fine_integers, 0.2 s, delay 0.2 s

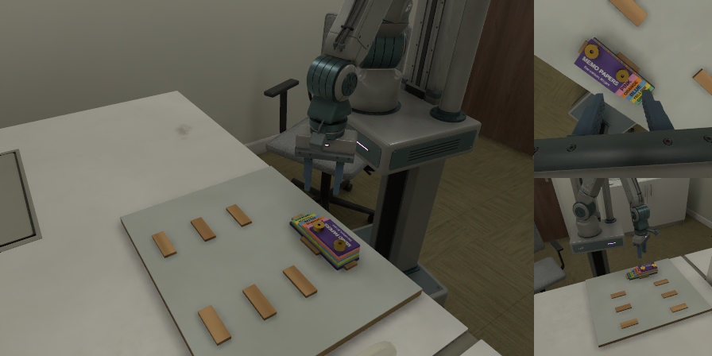R 380 285 176, 1 0 -100, 79 -61 0, 46. Base. Camera 754 865 645, -33 -77 -55, -92 40 0
37992,28503,17584,28140,13919,104,4641,0,0,0

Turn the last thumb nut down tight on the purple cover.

done
